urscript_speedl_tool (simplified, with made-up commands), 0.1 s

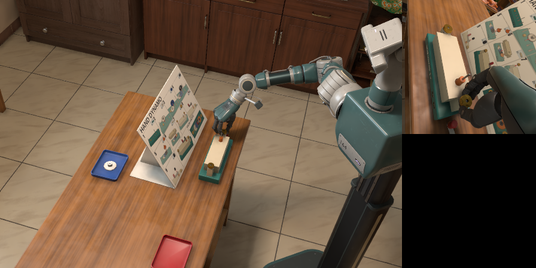R 174 1392 1438, 0 100 1, -83 0 -56, 18, tips 16 30 124, 24 63 125, 6 63 124, -10 42 56, -22 42 51. Base. Camera 1481, 4 70 71, 100 -6 0

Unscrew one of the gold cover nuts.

speedl(in_tool([0.001, -0.005, 0.005, 0.03, 0.00, 1.58]), a=5)
rq_move(204)
set_thumb([0.005, -0.025, 0.005])
set_index([0.000, 0.020, 0.005])
set_middle([-0.001, 0.010, 0.005])
set_ring([0.000, -0.015, 0.010])
set_little([0.000, 0.000, 0.000])
set_base([0.000, 0.000, 0.00])
